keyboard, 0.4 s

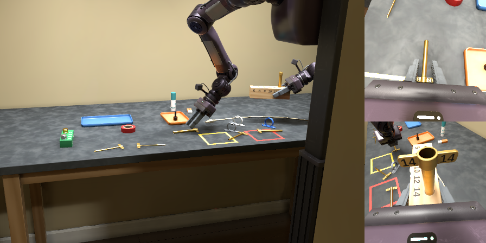R 438 402 1705, -84 53 6, 7 1 100, 50. L 46 506 1543, -62 75 -20, -31 0 95, 28. Base. Camera 543, 1 31 95, 100 -2 0

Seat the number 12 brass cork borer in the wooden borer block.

R> x10 L> a1 f18
